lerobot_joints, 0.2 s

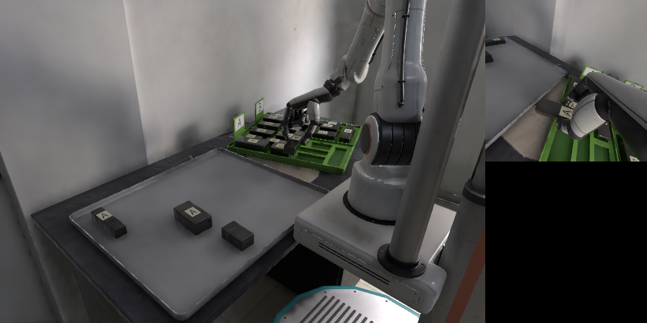R joints 48 11 126 36 66 -114, 439 -167 96, -8 33 -94, 96 29 2, 18, tips 21 40 176, 24 94 177, 9 64 89, -14 61 80, -31 59 72. Torso joints 427. Camera -193 732 573, 62 -63 -46, -71 -70 0
{"j1.pos": 48.1, "j2.pos": 11.1, "j3.pos": 126.0, "j4.pos": 36.0, "j5.pos": 66.0, "j6.pos": -113.5, "grip.pos": 13, "thumb_x.pos": 21.4, "thumb_y.pos": 39.5, "thumb_z.pos": 176.1, "index_x.pos": 24.3, "index_y.pos": 93.7, "index_z.pos": 177.5, "middle_x.pos": 8.9, "middle_y.pos": 64.1, "middle_z.pos": 88.9, "ring_x.pos": -14.2, "ring_y.pos": 61.3, "ring_z.pos": 79.5, "little_x.pos": -31.0, "little_y.pos": 59.2, "little_z.pos": 72.1, "t1.pos": 427.1}

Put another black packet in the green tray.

{"j1.pos": 56.1, "j2.pos": 15.0, "j3.pos": 122.1, "j4.pos": 28.4, "j5.pos": 71.7, "j6.pos": -118.9, "grip.pos": 2, "thumb_x.pos": 27.4, "thumb_y.pos": 75.5, "thumb_z.pos": 163.1, "index_x.pos": 27.5, "index_y.pos": 59.4, "index_z.pos": 164.8, "middle_x.pos": 8.9, "middle_y.pos": 63.6, "middle_z.pos": 89.3, "ring_x.pos": -14.6, "ring_y.pos": 61.0, "ring_z.pos": 79.6, "little_x.pos": -30.4, "little_y.pos": 58.9, "little_z.pos": 72.6, "t1.pos": 427.1}
